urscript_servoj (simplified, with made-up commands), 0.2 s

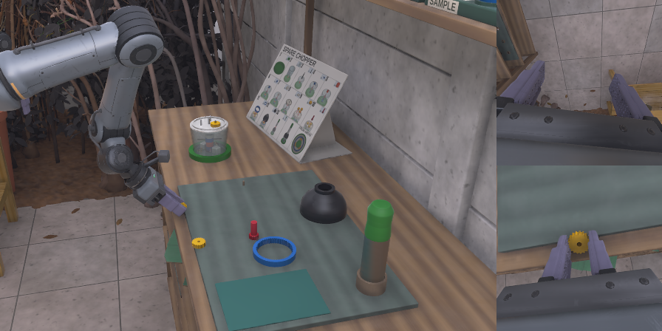R joints -46 118 -5 124 -58 -48 37, 294 -589 21, 19 -66 -73, -96 -27 0, 28. L joints 63 -20 -10 40 -1 -105 23, 666 -11 140, 0 0 -100, 0 100 0, 94. Torso joints 734. Base. Camera -857 -801 716, 89 3 -45, 3 -100 0
right: servoj([-0.8093, 2.0529, -0.0895, 2.1636, -1.0092, -0.8322, 0.6402])
right: rq_move(180)
left: servoj([1.1051, -0.3519, -0.1672, 0.7056, -0.0142, -1.8412, 0.4017])
left: rq_move(0)
set_torso([0.734])
set_base([0.000, 0.000, 0.0000])

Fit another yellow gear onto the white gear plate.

right: servoj([-0.6875, 2.0674, -0.1596, 2.2042, -1.0255, -0.7936, 0.6337])
right: rq_move(188)
